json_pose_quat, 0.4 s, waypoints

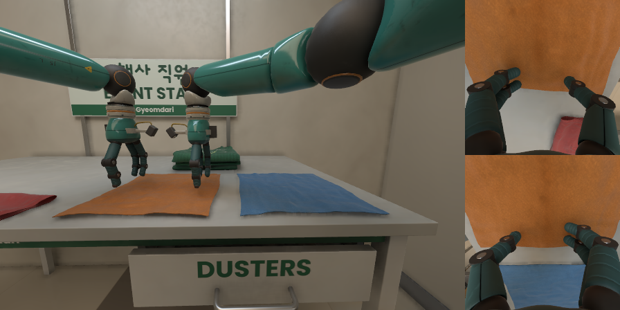R 590 85 839, 0 -1 -100, 100 1 0, 69, tips 0 -44 146, 12 42 146, -12 43 146. L 587 277 843, 1 0 -100, -100 0 -1, 70, tips 0 44 146, 12 -43 147, -12 -43 147. Base. Head 0 9. Camera 187 0 957, 99 0 -15, 0 -100 0
{"right": {"position": [0.590, 0.085, 0.839], "rotation": [0.002, 0.705, 0.709, -0.003], "gripper": 0.069, "thumb": [0.000, -0.044, 0.146], "index": [0.012, 0.042, 0.146], "middle": [-0.012, 0.043, 0.146]}, "left": {"position": [0.587, 0.277, 0.843], "rotation": [0.001, -0.709, 0.706, -0.003], "gripper": 0.070, "thumb": [0.000, 0.044, 0.146], "index": [0.012, -0.043, 0.147], "middle": [-0.012, -0.043, 0.147]}, "base": [0.000, 0.000, 0.000], "head": [-0.001, 0.150]}

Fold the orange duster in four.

{"right": {"position": [0.594, 0.085, 0.817], "rotation": [0.003, 0.705, 0.709, -0.002], "gripper": 0.070, "thumb": [0.000, -0.043, 0.146], "index": [0.012, 0.043, 0.146]}, "left": {"position": [0.591, 0.277, 0.820], "rotation": [0.002, -0.709, 0.706, -0.004], "gripper": 0.071}, "head": [-0.003, 0.150]}
